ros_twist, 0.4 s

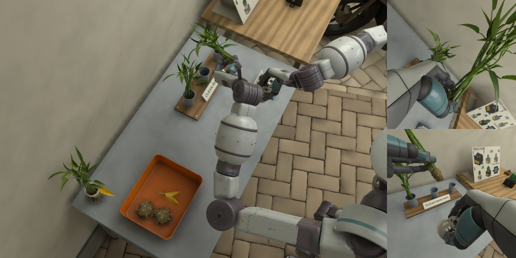R 649 -191 229, 18 38 -91, 75 -65 -12, 34, tips 22 31 153, 30 87 154, 6 84 154. L 825 -172 339, 30 -92 -25, -73 -39 56, 19, tips 21 -37 153, 34 -76 155, 8 -77 154. Base. Camera 426 689 1598, 24 -37 -90, -82 -57 2

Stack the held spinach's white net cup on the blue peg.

right_twist: {linear: {x: 0.013, y: -0.182, z: -0.099}, angular: {x: -0.46, y: 0.16, z: 0.14}}
right_gripper: {position: 0.019}
right_thumb: {thumb_x: 0.000, thumb_y: 0.000, thumb_z: 0.000}
right_index: {index_x: 0.000, index_y: 0.000, index_z: 0.000}
right_middle: {middle_x: 0.000, middle_y: 0.000, middle_z: 0.000}
left_twist: {linear: {x: 0.111, y: -0.192, z: -0.078}, angular: {x: 0.42, y: -0.50, z: -0.17}}
left_gripper: {position: 0.004}
left_thumb: {thumb_x: 0.000, thumb_y: 0.000, thumb_z: 0.000}
left_index: {index_x: 0.000, index_y: 0.000, index_z: 0.000}
left_middle: {middle_x: 0.000, middle_y: 0.000, middle_z: 0.000}
cmd_vel: {linear: {x: 0.000, y: 0.000}, angular: {z: 0.000}}
